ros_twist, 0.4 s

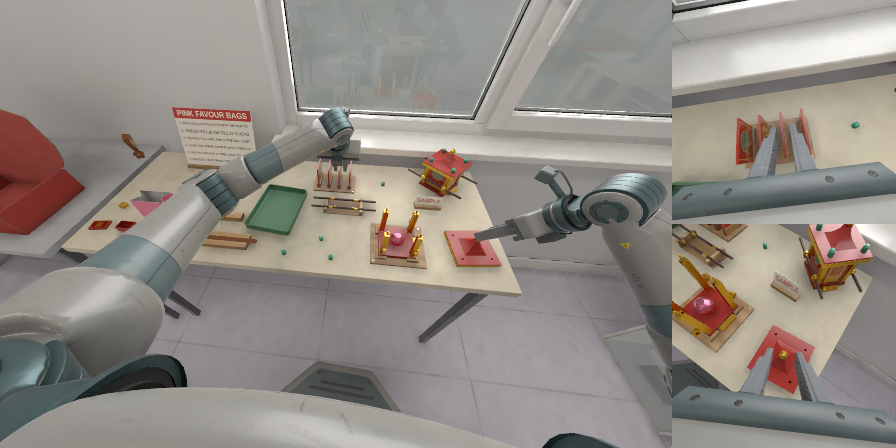R 553 -335 91, 40 23 -89, 49 -87 0, 40. L 799 98 79, 54 2 -84, 4 -100 0, 22. Base. Camera 131 10 570, 63 10 -77, 15 -99 0

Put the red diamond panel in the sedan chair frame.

right_twist: {linear: {x: 0.000, y: 0.000, z: 0.000}, angular: {x: 0.00, y: 0.00, z: 0.00}}
right_gripper: {position: 0.040}
left_twist: {linear: {x: 0.001, y: 0.000, z: 0.000}, angular: {x: 0.00, y: 0.00, z: 0.02}}
left_gripper: {position: 0.000}
cmd_vel: {linear: {x: 0.000, y: 0.000}, angular: {z: 0.000}}
